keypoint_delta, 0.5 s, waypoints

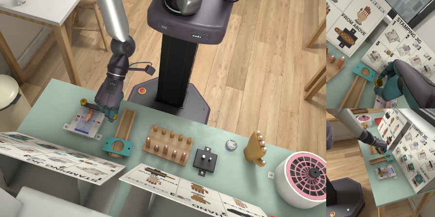R -106 830 489, -6 99 -11, -28 -13 -95, 10, tips 15 30 124, 15 64 125, 6 45 63, -10 43 56, -22 42 51. Base. Camera 942, 6 84 53, 100 -7 0

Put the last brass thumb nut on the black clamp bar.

R431534565515499515515506535t501511497i502489497m500500500r500500500l500500500
